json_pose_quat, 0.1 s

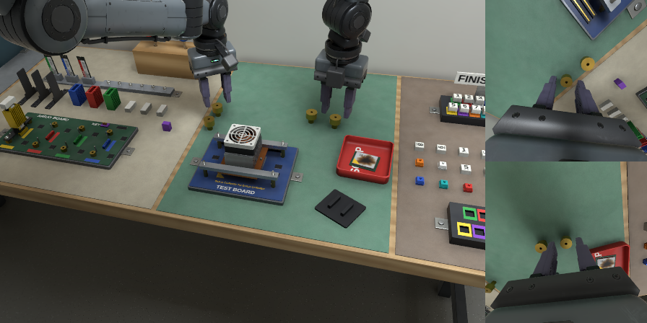R 453 -156 51, 0 0 -100, -18 -98 0, 38. L 442 113 50, 0 0 -100, -56 83 0, 38. Base. Camera -335 -205 608, 70 24 -67, 28 -96 -6
{"right": {"position": [0.453, -0.156, 0.051], "rotation": [0.001, 0.996, -0.091, 0.000], "gripper": 0.038}, "left": {"position": [0.442, 0.113, 0.050], "rotation": [0.000, 0.292, -0.956, -0.002], "gripper": 0.038}, "base": [0.000, 0.000, 0.000]}

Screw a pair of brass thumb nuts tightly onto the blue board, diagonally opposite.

{"right": {"position": [0.451, -0.155, 0.033], "rotation": [0.001, 0.995, -0.095, 0.000]}, "left": {"position": [0.442, 0.113, 0.033], "rotation": [0.000, 0.285, -0.958, -0.002]}}
